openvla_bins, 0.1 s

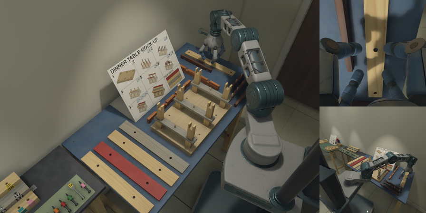R 306 -297 1563, 0 66 75, 100 -8 6, 60, tips 0 -39 157, 40 0 157, 0 39 157, -39 0 158. Base. Camera 1881, 0 -65 -76

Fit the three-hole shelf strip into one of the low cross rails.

128 128 130 128 128 128 95 128 128 128 128 128 128 128 128 128 128 128 128 128 128 128
